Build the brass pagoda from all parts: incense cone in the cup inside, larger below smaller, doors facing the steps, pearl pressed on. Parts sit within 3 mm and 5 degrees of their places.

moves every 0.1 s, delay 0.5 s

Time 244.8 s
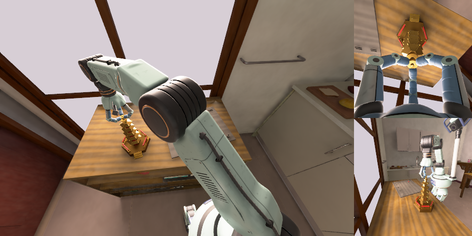C550 R432612342501600497400501507017t500483632i514507632m486508632e497542287 E494550

hold
Rt500504498i495496497m505496497
R500500500t500502499i498499499m502499499
R500499500t500499500i501501500m499500500
R500498500t500497500i503502500m497502500
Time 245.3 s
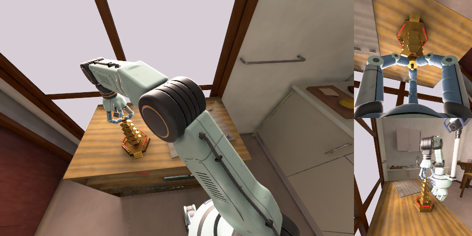C550 R432614342501600497400501507016t500483632i514507632m487507632e497542287 E494550

R500495500t500495500i504502500m496502500
R500490500
R500488500t500498500i503502500m497502500
R502487501t500499500
R510488502m498501500
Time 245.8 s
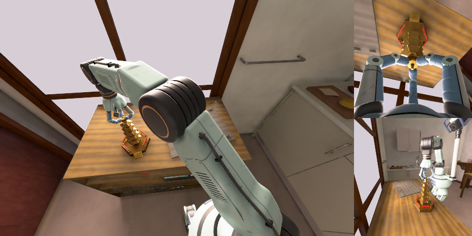C550 R432614342501600497400501507020t500481632i516508632m485508632e497542287 E494550

R520491503m499501501
R533497505i500501501m499501501
R543504506
R549510507501500500500
R552514508
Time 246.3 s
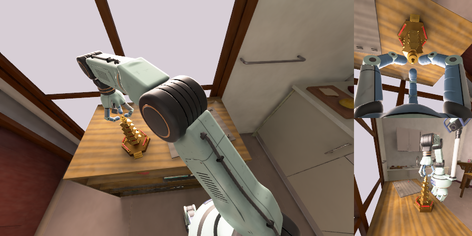C550 R434608342501600497400501507028t500477632i519510632m481511632e498540287 E494550

R552517508
R551519508
R551522508
R550523507
R551525507
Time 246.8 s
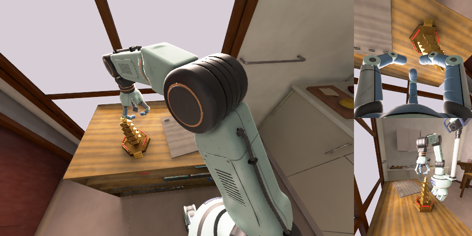C550 R457611345500600498400500507030t500477632i519511633m481511633e513528284 E494550

R551526508
R552528508
R551528508501500500500
R551528507
R551527507
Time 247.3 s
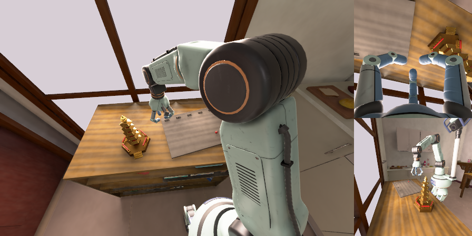C550 R481622349500600498400500506030t500477632i519511633m480511633e523523284 E494550

R551528508
R551529508
R550528507501500499500
R552527508
R551526508
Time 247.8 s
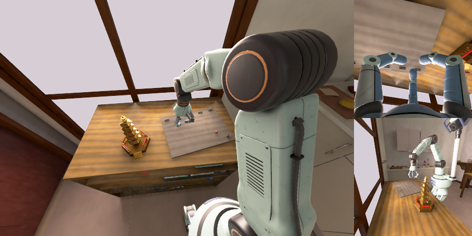C550 R512638353499600499400500506030t500477632i519511633m480511633e535523289 E494550

R551526508
R551525507501500500500
R551523507
R545521506
R538519505
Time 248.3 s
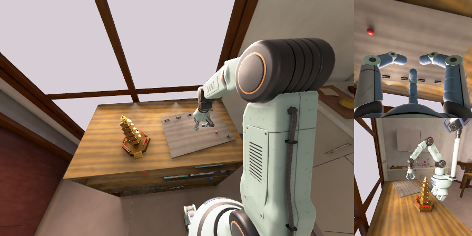C550 R540654357500600499400500506030t500477632i519511633m480511633e545529298 E494550

R524515504
R512512502
R504508501
R501505500
R500503500
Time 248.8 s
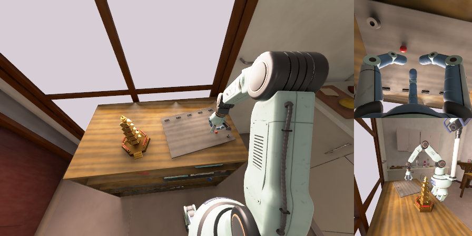C550 R566666361499600500400499506030t500477632i519511633m480511633e557537306 E494550

hold
hold
hold
R499501499
R500503498
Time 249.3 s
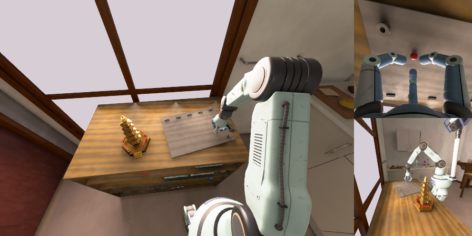C550 R569670361500600500400500506030t500477632i519511633m480511633e559540308 E494550

R500506497
R500509497
R500511498
R500511499
R500509500
R500506500
R500503500
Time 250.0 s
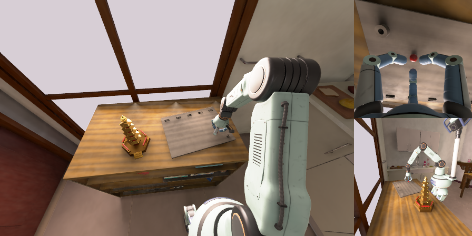C550 R569672360500600500400500506030t500477632i519511633m480511633e559541309 E494550

hold
Ri501500500
hold
Rt500505500i496498500m504498500
hold
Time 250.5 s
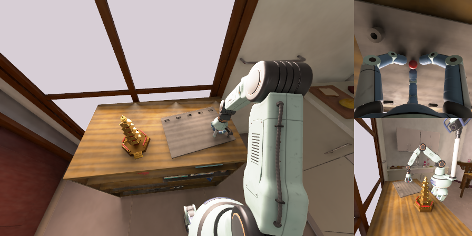C550 R569676360500600500400500506029t500477632i519511633m480511633e559543311 E494550

hold
Rt500503500i496498500m504498500
R500501500t500503500i496498500m504498500
Ri496498500m504498500
Rt500501500i501500500m504498500
Ri499499499m501499499
Rt500502498i496497497m503498497
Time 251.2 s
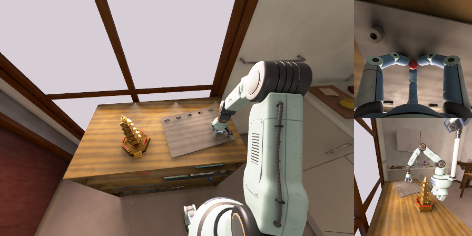C550 R569676360500600500400500506022t500482632i516510632m484510632e560543311 E494550

hold
R500500500t500503499i495497498m503498498
R497496500
R492490499
R481485497
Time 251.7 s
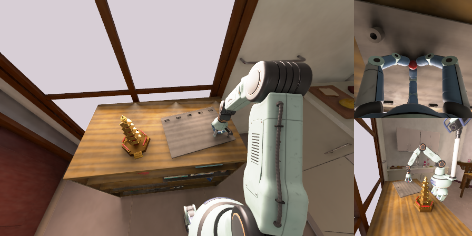C550 R569676360500600500400500506016t500483632i514508632m487508632e559543311 E494550

R469482495
R459479494
R453477493
R451475493
R451474493
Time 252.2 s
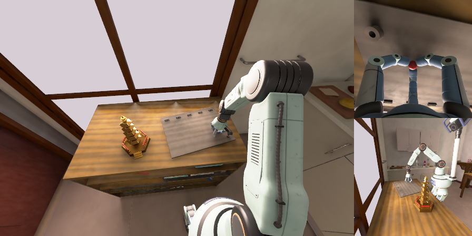C550 R566674360500600500400500506015t500484632i513508632m487508631e557540309 E494550

R450473492
R451472493
R451471493
R450471493
R451472493
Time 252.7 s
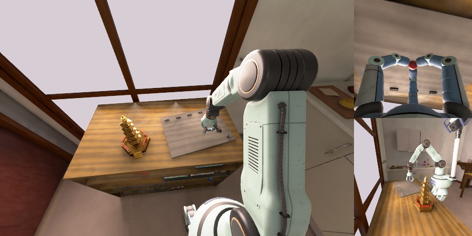C550 R543661356500600501400500506015t500484632i513508632m487508631e544531300 E494550

R450470493
R451471493
R451470493
R452472493
R451471493
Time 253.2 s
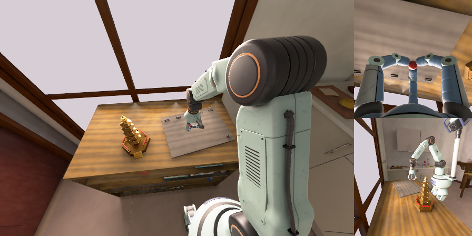C550 R518648353500600501400500506015t500484632i513508632m487508631e536525292 E494550

R451472493
R451473492
R451475493
R451475493t500503498i496497497m502498500
R451477493
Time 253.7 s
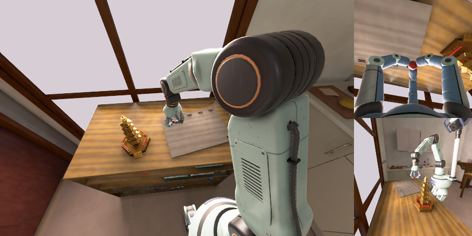C550 R489630349500600501400500506015t500484632i513508632m487508631e525523284 E494550

R451479493
R452482492
R453485493
R456488493
R463493495m503498497
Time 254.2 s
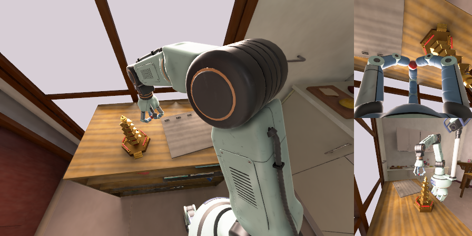C550 R462615345500600500400500506015t500484632i513508632m487507632e515526283 E494550

R476496497t500502499i497498498m503498498
R488498498m502499499
R496500499m502499499
R499503500
hold
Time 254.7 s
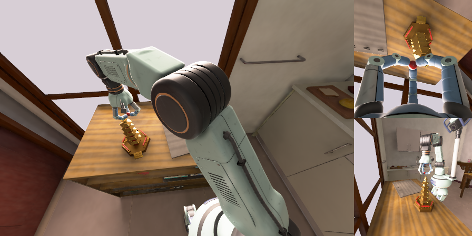C550 R439607341500600500400500506015t500484632i513508632m487507633e503534284 E494550

R500502501
hold
hold
hold
hold
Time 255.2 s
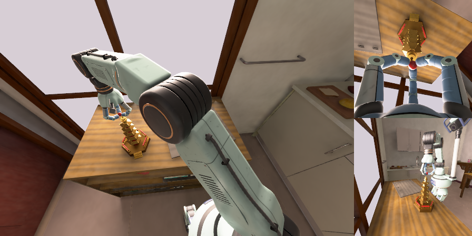C550 R432607340500600500400500506015t500484632i513508632m487507632e498538285 E494550

R500501501
R500503503
R500505504
R500506502
R501506501
R501505500
R500505500i498498499
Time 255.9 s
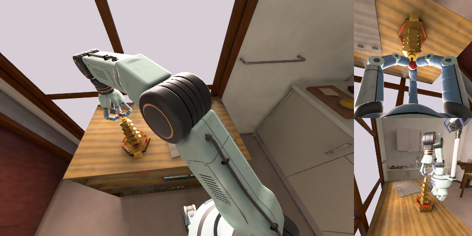C550 R432607341500600500400500506015t500484632i513508632m487507632e498539285 E494550

R500504500
R500503500
hold
R500501500
hold
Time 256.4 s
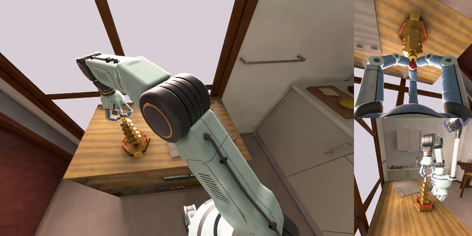C550 R432610342500600500400500506015t500484632i513508632m487507632e498539286 E494550

hold
R500500500t500501499i499499499m501499499
Rt500500501i499500500m500500501
R500499500t500498500i502501500m498501500
Rt500496500i504502500m496502500
R500498500
R500497500i503502500m497502500
R500494500i502501500
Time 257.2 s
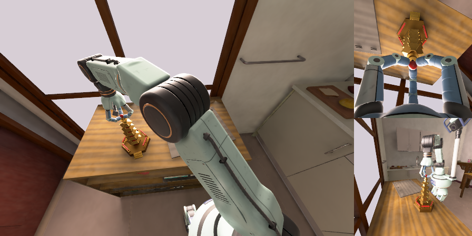C550 R432611342500600500400500506016t500484632i513508632m487508632e498540286 E494550

R500491500
R500489500
R500489500
R500493500
R500496500
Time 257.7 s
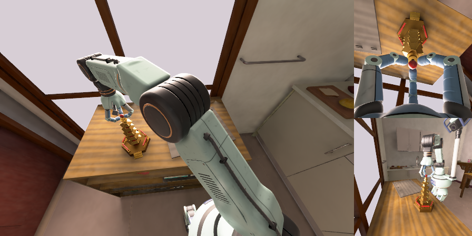C550 R432610342500600500400500506024t500480632i517510633m483510633e498539286 E494550

hold
hold
hold
Rt500505501i496498500m504497500
hold
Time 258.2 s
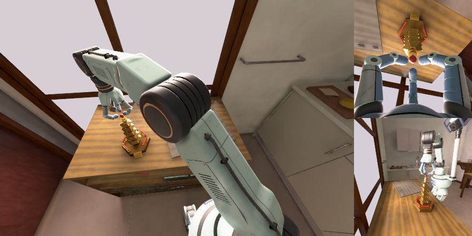C550 R432605342500600500400500506025t500480632i518510632m482510633e498539285 E494550

Rt500505500i496497500m504497500
Rt500504500i496497500m505498500
Rt500504500i496497500m505498500
Rt500504500i496498500m505498500
Rt500504500i495498500m505497500
Rt500505500i495498500m505497500
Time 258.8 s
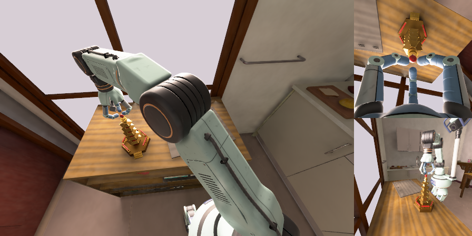C550 R432605342500600500400500506017t500484633i515509633m486508633e498539285 E494550

Rt500505500i496498500m505497500
Rt500505500i496497500m504497500
Rt500502499i497498498m503498498
R500502500t500503497i496497497m504497496
R500503500t500503497i495497497m505497496
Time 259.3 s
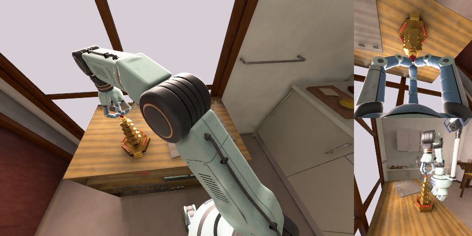C550 R432605342500600500400500506005t500489633i510506633m492505633e498539285 E494550

R500503500
R500504500
R500505500i496498497
R500507500t500505498i494497496m507496496
R500510500500500499500t500505498
R500512500
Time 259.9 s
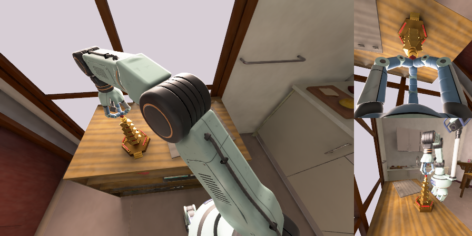C550 R432606342500600500400500506000t500492633i507504633m494504633e498539285 E494550

R500515500
R500518500
R499519500
R499520501
hold
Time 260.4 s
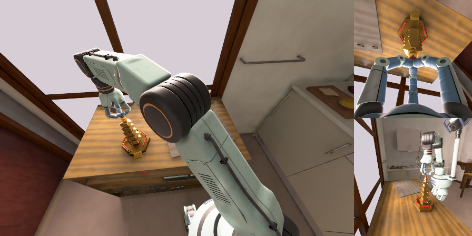C550 R432607342500600501400499506000t500493632i507504633m494504633e498539286 E494550

hold
hold
R499518500500500499500t500502500i497498499m504497499
R500515500500500500500t500500501i499500500m501500500
R500509500t500498500i502501500m498501500
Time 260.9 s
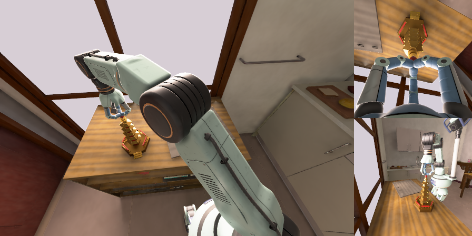C550 R432607342499600502400499506000t500493631i507505631m494505631e497539286 E494550

R500501501t500495501i504502501m497502501
R499492501t500487503i510505502m490505502
R500484500t500477503i520511502m477512501
R501479499t500477506i522512508m476513508
R501479499t500482506m482509507
R502480497i510505506
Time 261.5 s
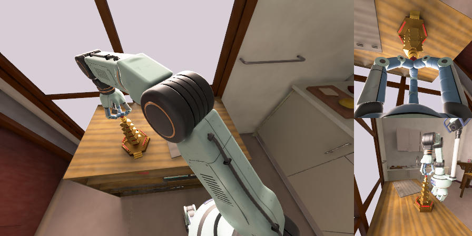C550 R432607342498600502400498506001t500493630i507505630m493506630e499538285 E494550

R506481494
R512481490
R517483485
R521488481
R524494479
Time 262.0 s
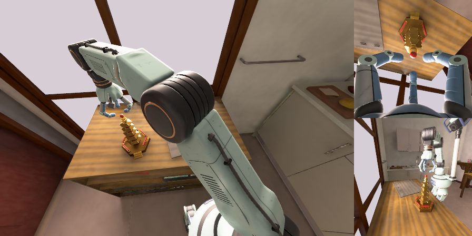C550 R433598342499600502400499507055t500466638i530518638m469518638e500537284 E494550

R525498479t500498501
R525499479
R521500482
R517500485
R511500490
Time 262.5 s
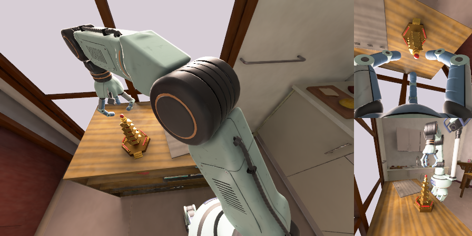C550 R441590334498600502400498506059t500464639i532519640m467519639e510525276 E494550

R506500495
hold
hold
hold
hold
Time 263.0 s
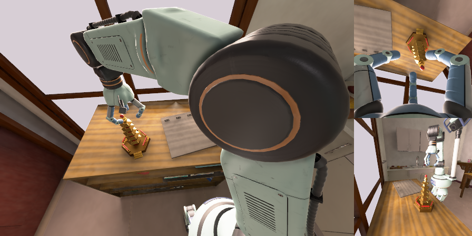C550 R451589325499600502400498506060t500462640i532519640m467519639e519518269 E494550

hold
hold
hold
hold
hold
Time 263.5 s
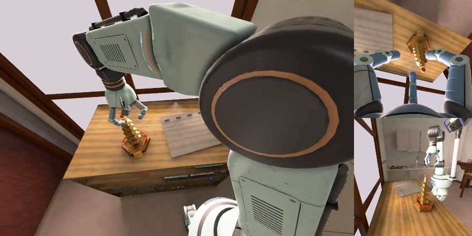C550 R453589324499600502400499506060t500462640i532519640m467519639e520517268 E494550

hold
hold
hold
hold
hold
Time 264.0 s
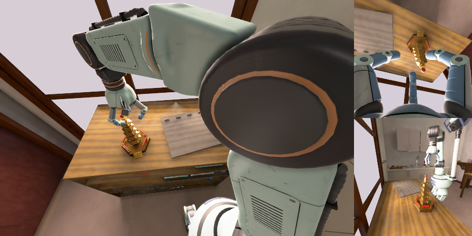C550 R453589324499600502400499506060t500462640i532519640m467519639e520517268 E494550

done
